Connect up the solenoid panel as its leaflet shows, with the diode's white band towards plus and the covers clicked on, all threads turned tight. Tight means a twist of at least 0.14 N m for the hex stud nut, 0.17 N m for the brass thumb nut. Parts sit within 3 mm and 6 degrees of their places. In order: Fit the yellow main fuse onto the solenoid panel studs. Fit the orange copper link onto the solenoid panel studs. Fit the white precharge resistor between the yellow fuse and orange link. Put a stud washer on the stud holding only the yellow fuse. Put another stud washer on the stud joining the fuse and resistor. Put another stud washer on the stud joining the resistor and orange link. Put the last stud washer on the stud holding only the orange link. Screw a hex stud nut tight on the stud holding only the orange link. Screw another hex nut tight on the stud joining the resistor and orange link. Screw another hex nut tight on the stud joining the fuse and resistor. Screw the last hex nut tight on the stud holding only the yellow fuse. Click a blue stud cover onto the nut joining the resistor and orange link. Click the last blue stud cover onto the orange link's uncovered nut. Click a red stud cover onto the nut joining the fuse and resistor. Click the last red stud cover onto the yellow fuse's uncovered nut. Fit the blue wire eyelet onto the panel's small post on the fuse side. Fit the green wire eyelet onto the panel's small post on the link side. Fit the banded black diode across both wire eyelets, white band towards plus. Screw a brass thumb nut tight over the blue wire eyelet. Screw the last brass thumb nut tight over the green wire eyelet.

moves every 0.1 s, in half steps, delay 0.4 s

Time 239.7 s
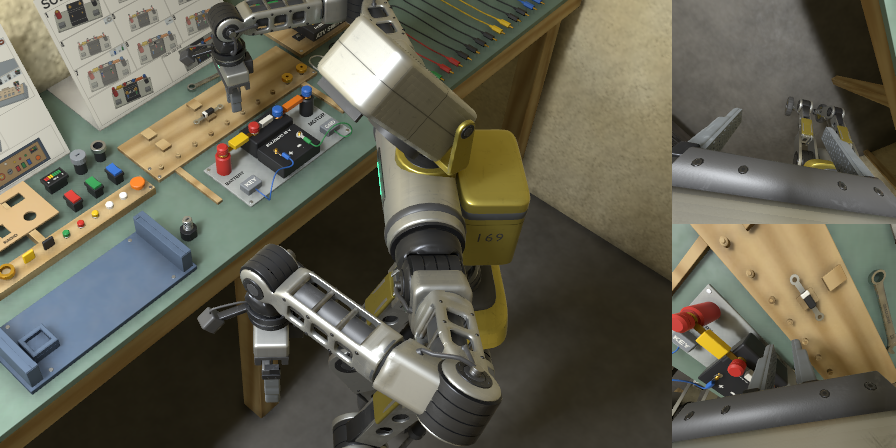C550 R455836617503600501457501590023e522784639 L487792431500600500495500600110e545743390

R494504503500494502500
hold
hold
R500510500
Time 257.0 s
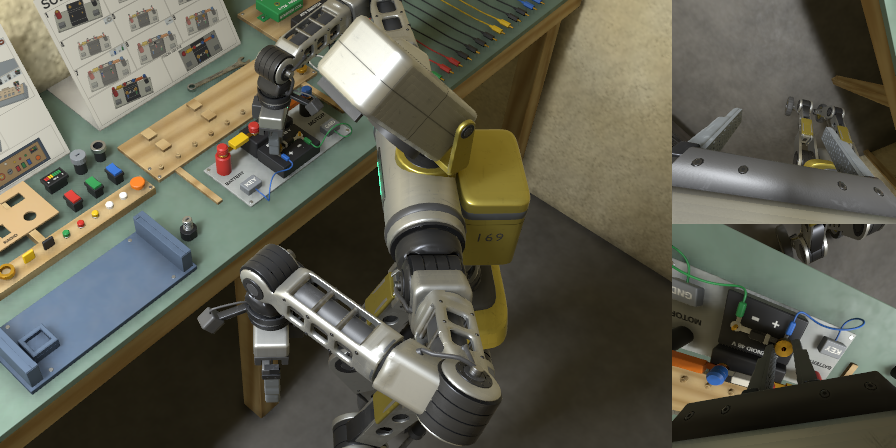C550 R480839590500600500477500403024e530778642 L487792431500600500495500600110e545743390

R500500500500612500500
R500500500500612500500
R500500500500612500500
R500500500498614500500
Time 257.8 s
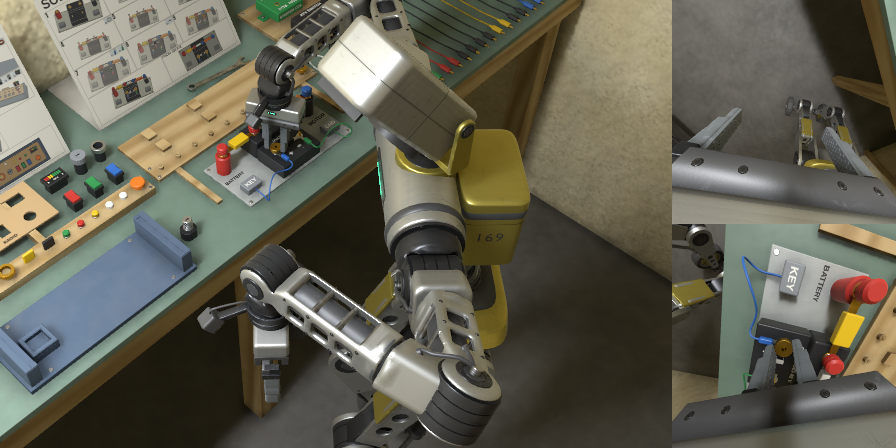C550 R480839590500600500407500536024e530778642 L487792431500600500495500600110e545743390

R500500500500612500500
R500500500498612500500
R500500500498614500500
R500500500500614500500
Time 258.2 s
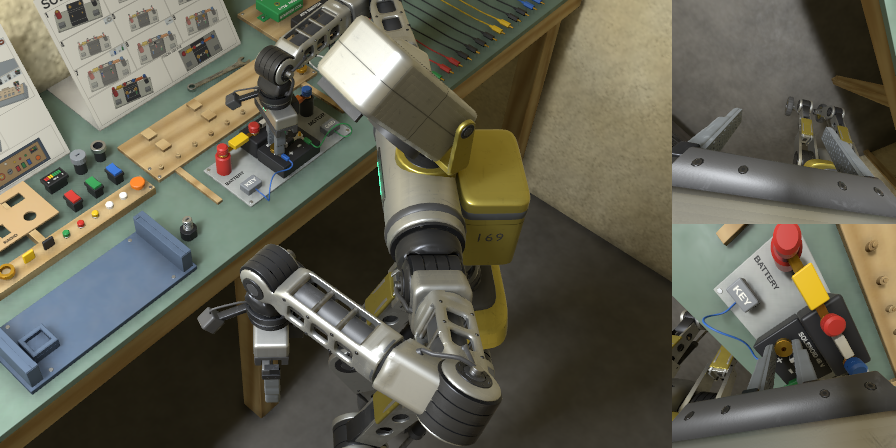C550 R480839590500600500465500594024e530778641 L487792431500600500495500600110e545743390

R500500500500604500500
R500500500500564500500
R500500500500524500500
hold
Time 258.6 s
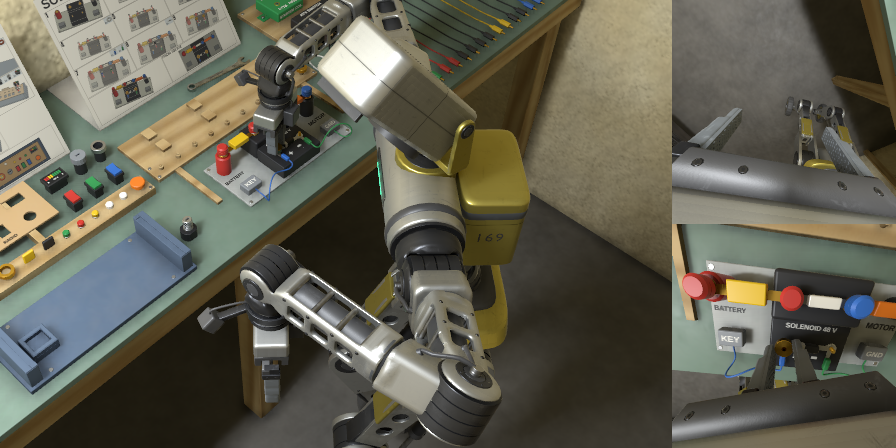C550 R480839590500600500548500588024e531778642 L487792431500600500495500600110e545743390

hold
R500500500500496500510
R500498500500486500505
R500496500500448500500
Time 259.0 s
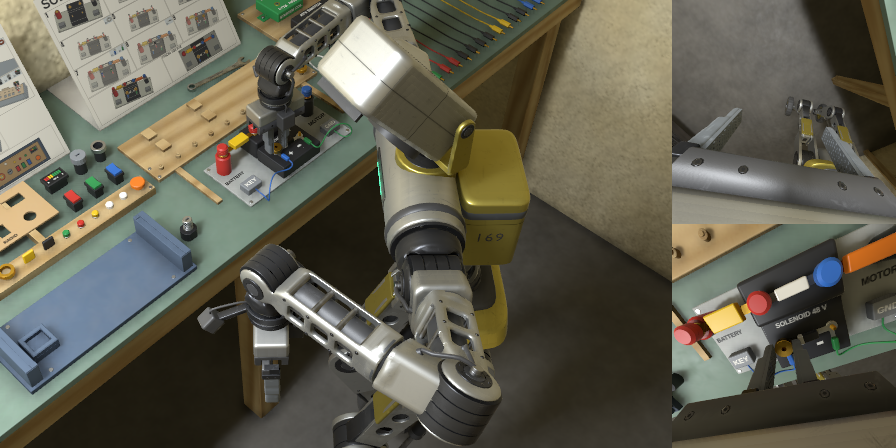C550 R480839590500600500578500562024e530778641 L487792431500600500495500600110e545743390

R500494500500408500500
R500496500500390500500
R500500500500388500500
R500500500500388500500
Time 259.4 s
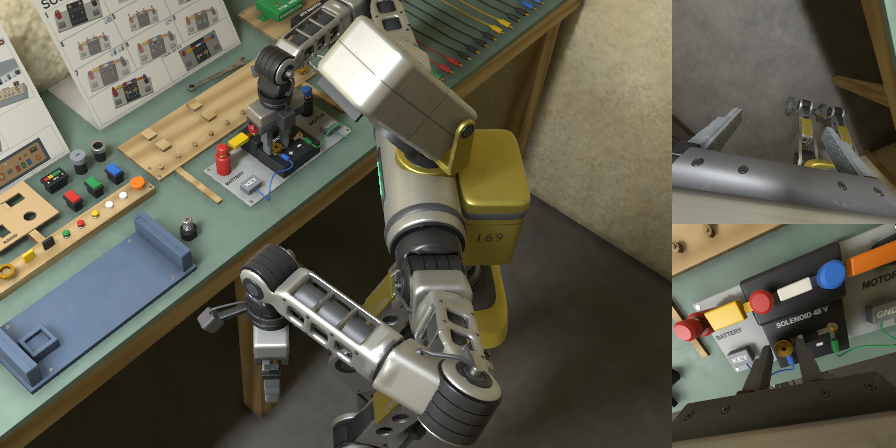C550 R480839590500600500572500569029e530778641 L487792431500600500495500600110e545743390

R500500500500388500500
R500500500500388500500
R500500500500388500500
R500500500500388500500
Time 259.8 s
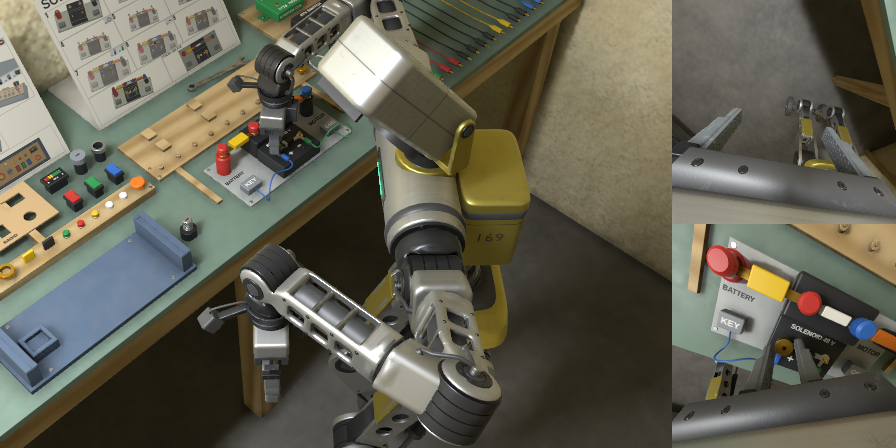C550 R480838590500600500499500600029e530778642 L487792431500600500495500600110e545743390

R500500500500388500500
R500500500500388500500
R500500500500386500500
R500500500500386500500
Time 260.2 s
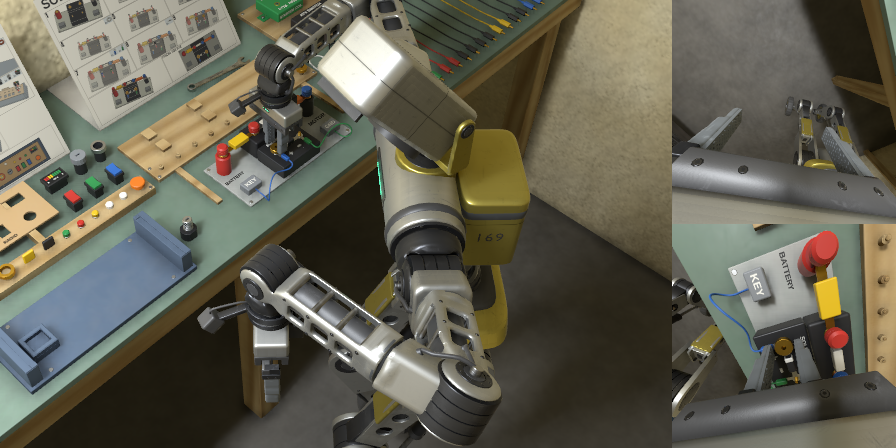C550 R480838590500600500424500565029e530778642 L487792431500600500495500600110e545743390

R500500500500388500500
R500500500500388500500
R500500500500388500500
R500500500500388500500
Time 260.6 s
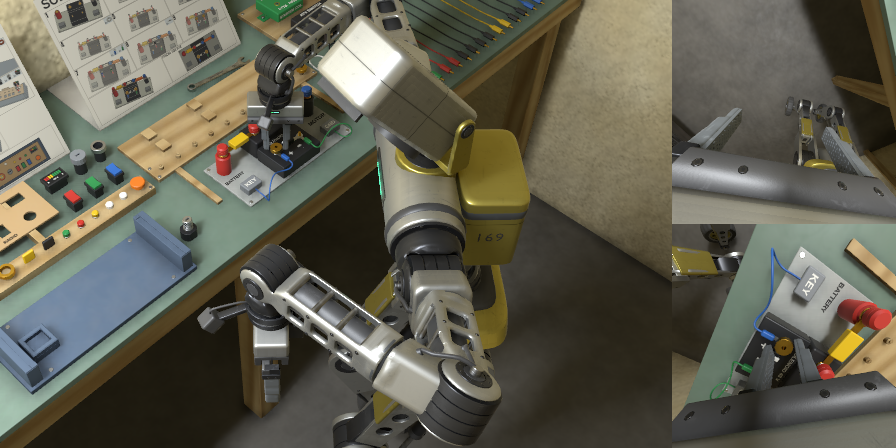C550 R480838590500600500401500485029e530778642 L487792431500600500495500600110e545743390

R500500500500388500500
R500500500500388500500
R500500500500388500500
R500504500500388500500
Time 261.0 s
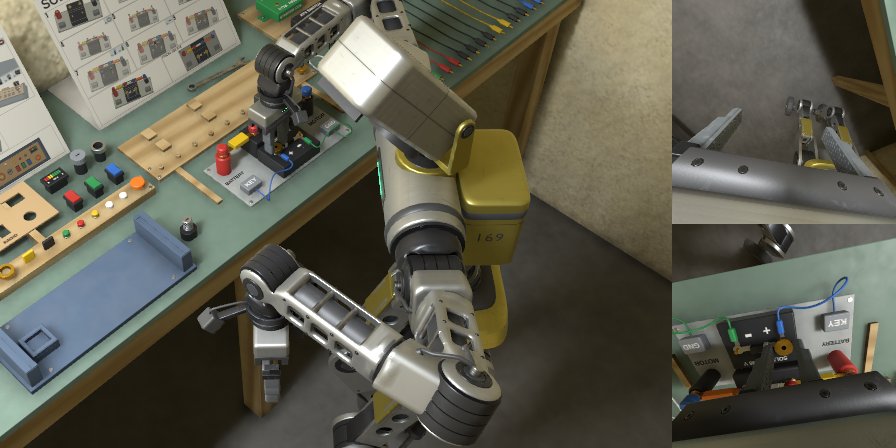C550 R480838590500600500446500416029e531778642 L487792431500600500495500600110e545743390

R500506500500396500500
R500504500500434500500
R500502500500476500500
hold
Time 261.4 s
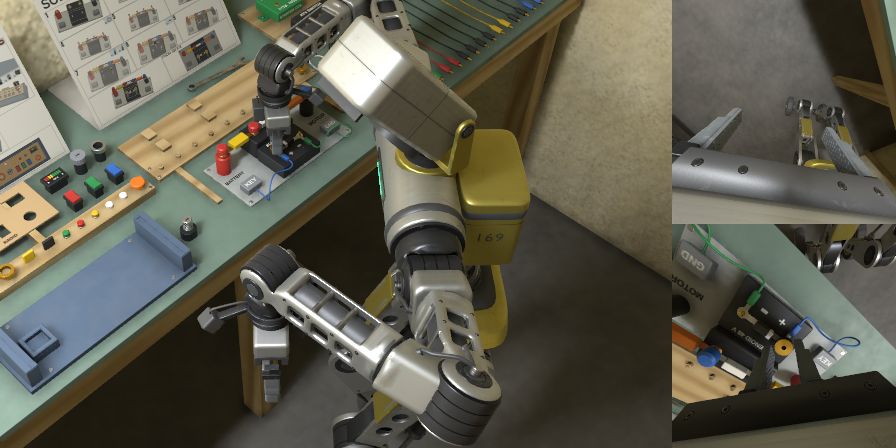C550 R480838590500600500527500404029e531778642 L487792431500600500495500600110e545743390

hold
R500500500500518500471
R500500500500540500500
R500500500500574500500
